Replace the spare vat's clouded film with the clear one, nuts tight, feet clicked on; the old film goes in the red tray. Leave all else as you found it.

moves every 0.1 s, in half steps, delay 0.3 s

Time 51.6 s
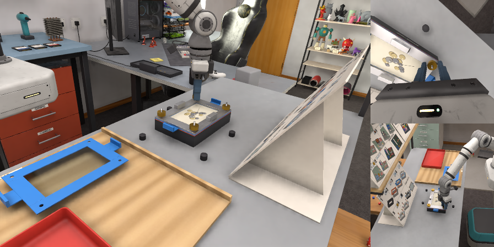C528 R512579443500600500498500600032e437468426

R498500501500570500500
R500500500500604500500
R500500500500616500500
R500500500500616500500
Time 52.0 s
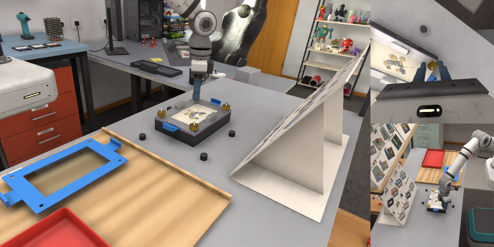C528 R512579443500600500530500595032e437468427

R500500500500616500500
R500498500500618500500
R500498500501618502500
R500500500501616502500
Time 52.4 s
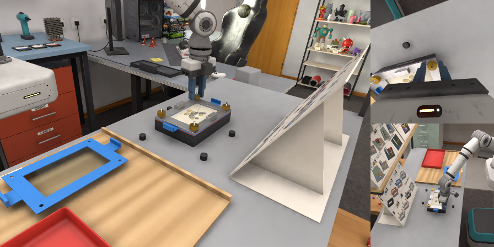C528 R512580443500600500587500549032e437468427

R499500498500616500500
R498500501498616501500
R498498501500618500500
R500500500500618500500
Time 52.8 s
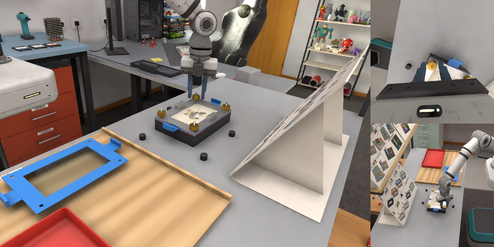C528 R512580443500600500590500457032e437469426

R500500500500616500500
R500500500500616500500
R500500500500616500500
R500498500500618500500
